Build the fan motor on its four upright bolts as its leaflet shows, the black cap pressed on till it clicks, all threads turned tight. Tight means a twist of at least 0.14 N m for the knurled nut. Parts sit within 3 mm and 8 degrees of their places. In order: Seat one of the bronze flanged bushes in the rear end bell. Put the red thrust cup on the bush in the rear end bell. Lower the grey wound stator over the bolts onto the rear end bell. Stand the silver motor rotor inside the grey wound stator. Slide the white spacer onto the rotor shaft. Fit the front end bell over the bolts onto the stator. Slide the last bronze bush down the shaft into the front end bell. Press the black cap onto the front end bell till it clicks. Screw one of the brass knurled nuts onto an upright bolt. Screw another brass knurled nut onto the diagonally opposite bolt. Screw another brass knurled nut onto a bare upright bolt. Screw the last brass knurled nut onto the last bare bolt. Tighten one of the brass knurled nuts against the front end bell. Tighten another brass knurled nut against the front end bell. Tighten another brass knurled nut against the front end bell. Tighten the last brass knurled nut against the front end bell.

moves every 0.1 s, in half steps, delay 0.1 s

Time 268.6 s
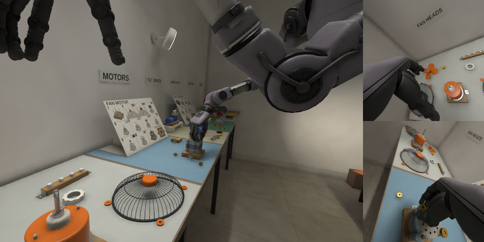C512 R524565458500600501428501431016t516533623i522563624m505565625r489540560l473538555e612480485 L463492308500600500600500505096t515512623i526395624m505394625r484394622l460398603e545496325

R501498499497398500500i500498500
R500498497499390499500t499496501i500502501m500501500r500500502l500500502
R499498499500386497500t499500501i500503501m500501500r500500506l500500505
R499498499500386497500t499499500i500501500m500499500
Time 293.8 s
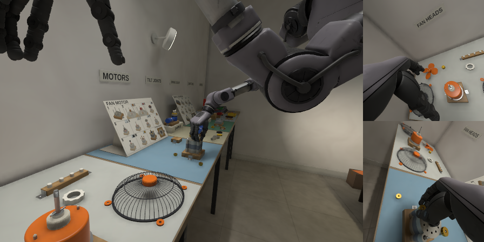C512 R524565458500600500416500447013t516534624i522560625m505563625r489540560l473537554e614480484 L463492308500600500600500505096t515512623i526395624m505394625r484394622l460398603e545496325

R499500501501512501500t500499500i500501500m500501500
R499500504503470500500t500498500i500502501m500502500
R499502504501438499500
R500500506500422500500i500501500m500501500
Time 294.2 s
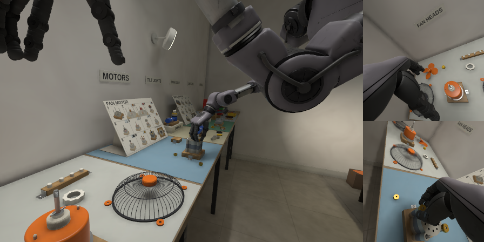C512 R524565458500600501417500445017t516532624i522562625m505565625r489540560l473538555e617482483 L463492308500600500600500505096t515512623i526395624m505394625r484394622l460398603e545496325

R501498501500410500500i500500499m500499500
R500498500499402499500
R499498499499396499500i500498499
R500496497499388499500t499500500i500501500m500498500r500500506l500500505
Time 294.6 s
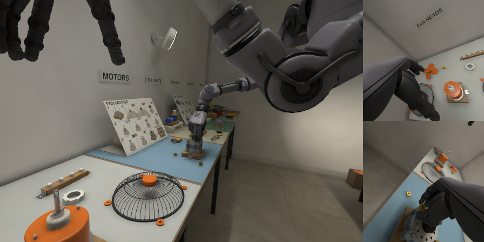C512 R524565459499600501468501405018t516531624i522564625m505565626r489540560l473538555e605485483 L463492308500600500600500505096t515512623i526395624m505394625r484394622l460398603e545496325

R500498500499384499500t499503501m500495500
R499498499499392499500t499502499i500501500m500498499r500500504l500500503
R499498499500430497500t500506498i500497499m500496498r500500499l500501499
R499498499500476497500t500511496i500494499m500495497r500500497l500500497
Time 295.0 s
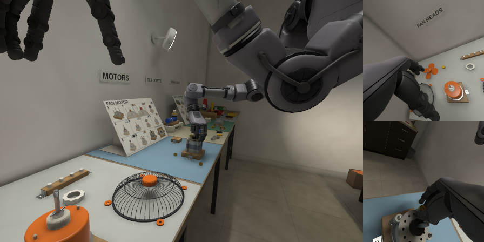C512 R524565459499600500538500408015t516533624i522565625m505563626r489540566l473537559e589502468 L463492308500600500600500505096t515512623i526395624m505394625r484394622l460398603e545496325

R499500499501534499500t499512496i500494499m500495498r500500497
R499500499500582500500t499512496i500495499m500494498r500500497l500500498
R501498499497604500500t499510497i500497499r500500497l500500498
R500498497497610500500t500511496r500500497l500500498
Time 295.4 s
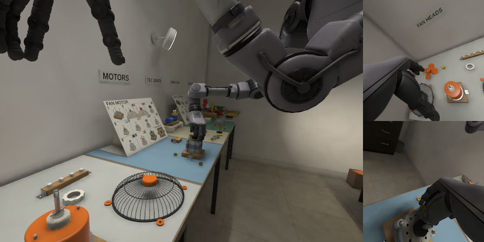C512 R524565459500600501510501401011t516535623i522560624m505562625r489540562l473538556e593499472 L463492308500600500600500505096t515512623i526395624m505394625r484394622l460398603e545496325

R499498499499606501500i500497499m500492497r500500497l500500498
R497500500499600501500l500500498
R497500500499594501500t500505499i500498500m500496499r500500499l500500499
R497498500500584503500t499499500i500499500m500499500r500500502l500500501
